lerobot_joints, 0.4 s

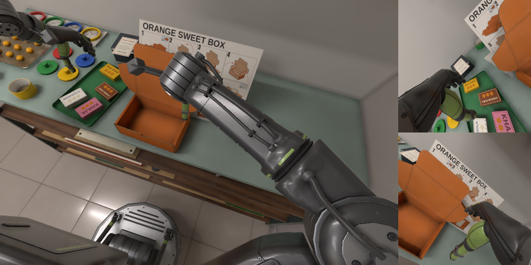R joints 134 43 -117 111 86 -67 69, 497 -164 1088, 1 1 -100, 100 -1 1, 96, tips 15 -13 123, 21 105 124, 4 107 125, -12 107 122, -28 101 104. L joints 100 53 -87 95 77 -70 35, 570 248 1039, 0 0 -100, -99 17 0, 76, tips 15 -3 124, 21 -92 125, 4 -94 125, -12 -93 121, -28 -93 108. Torso joints 382. Base. Camera 184 -249 1510, 46 7 -89, 28 -96 6
{"right_j1.pos": 133.7, "right_j2.pos": 42.8, "right_j3.pos": -117.3, "right_j4.pos": 111.1, "right_j5.pos": 85.7, "right_j6.pos": -66.8, "right_j7.pos": 68.7, "right_grip.pos": 100, "right_thumb_x.pos": 14.7, "right_thumb_y.pos": -12.5, "right_thumb_z.pos": 122.9, "right_index_x.pos": 21.2, "right_index_y.pos": 105.4, "right_index_z.pos": 124.3, "right_middle_x.pos": 3.8, "right_middle_y.pos": 106.6, "right_middle_z.pos": 125.0, "right_ring_x.pos": -12.4, "right_ring_y.pos": 106.8, "right_ring_z.pos": 121.7, "right_little_x.pos": -27.7, "right_little_y.pos": 101.2, "right_little_z.pos": 103.9, "left_j1.pos": 100.3, "left_j2.pos": 53.0, "left_j3.pos": -86.8, "left_j4.pos": 95.0, "left_j5.pos": 76.7, "left_j6.pos": -69.8, "left_j7.pos": 34.9, "left_grip.pos": 79, "left_thumb_x.pos": 15.1, "left_thumb_y.pos": -2.5, "left_thumb_z.pos": 124.4, "left_index_x.pos": 20.8, "left_index_y.pos": -91.9, "left_index_z.pos": 125.5, "left_middle_x.pos": 4.3, "left_middle_y.pos": -94.4, "left_middle_z.pos": 125.2, "left_ring_x.pos": -12.3, "left_ring_y.pos": -93.4, "left_ring_z.pos": 121.4, "left_little_x.pos": -28.0, "left_little_y.pos": -93.4, "left_little_z.pos": 107.7, "t1.pos": 382.4, "forward.pos": 0.0, "left.pos": 0.0, "turn_left.pos": 0.0}

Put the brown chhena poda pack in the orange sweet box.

{"right_j1.pos": 133.6, "right_j2.pos": 42.9, "right_j3.pos": -117.4, "right_j4.pos": 111.3, "right_j5.pos": 85.5, "right_j6.pos": -66.7, "right_j7.pos": 68.9, "right_grip.pos": 100, "right_thumb_x.pos": 14.7, "right_thumb_y.pos": -12.5, "right_thumb_z.pos": 122.9, "right_index_x.pos": 21.5, "right_index_y.pos": 105.8, "right_index_z.pos": 124.2, "right_middle_x.pos": 3.8, "right_middle_y.pos": 106.7, "right_middle_z.pos": 125.0, "right_ring_x.pos": -12.0, "right_ring_y.pos": 107.3, "right_ring_z.pos": 121.3, "right_little_x.pos": -28.5, "right_little_y.pos": 104.4, "right_little_z.pos": 101.7, "left_j1.pos": 91.3, "left_j2.pos": 52.8, "left_j3.pos": -89.0, "left_j4.pos": 92.9, "left_j5.pos": 75.6, "left_j6.pos": -57.4, "left_j7.pos": 25.2, "left_grip.pos": 63, "left_thumb_x.pos": 15.1, "left_thumb_y.pos": -16.8, "left_thumb_z.pos": 124.4, "left_index_x.pos": 20.7, "left_index_y.pos": -86.0, "left_index_z.pos": 125.7, "left_middle_x.pos": 4.3, "left_middle_y.pos": -89.6, "left_middle_z.pos": 125.3, "left_ring_x.pos": -12.3, "left_ring_y.pos": -88.4, "left_ring_z.pos": 121.4, "left_little_x.pos": -28.0, "left_little_y.pos": -90.4, "left_little_z.pos": 108.7, "t1.pos": 384.4, "forward.pos": 0.0, "left.pos": 0.0, "turn_left.pos": 0.0}
